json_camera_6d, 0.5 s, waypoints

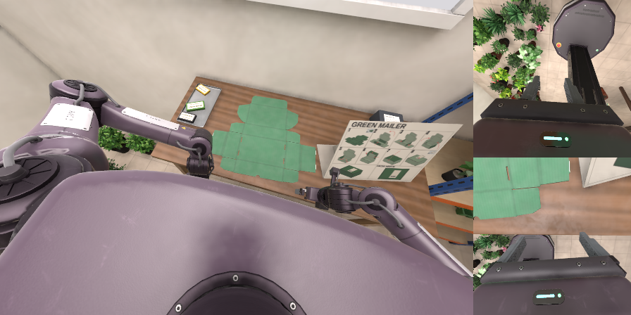R 313 154 658, 5 17 98, 98 18 -8, 110. L -157 170 648, -18 72 68, 96 29 -5, 50. Base. Camera 1575, 0 -41 -91
{"right": {"position": [0.313, 0.154, 0.658], "rotation": [0.191, -0.969, 0.159, 0.980, 0.180, -0.083], "gripper": 0.110}, "left": {"position": [-0.157, 0.170, 0.648], "rotation": [0.227, -0.638, 0.736, 0.957, 0.285, -0.048], "gripper": 0.050}, "base": [0.000, 0.000, 0.000]}

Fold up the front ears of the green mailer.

{"right": {"position": [0.314, 0.160, 0.671], "rotation": [0.192, -0.969, 0.157, 0.980, 0.181, -0.083], "gripper": 0.110}, "left": {"position": [-0.157, 0.176, 0.662], "rotation": [0.228, -0.638, 0.735, 0.957, 0.286, -0.049], "gripper": 0.050}, "base": [0.000, 0.000, 0.000]}
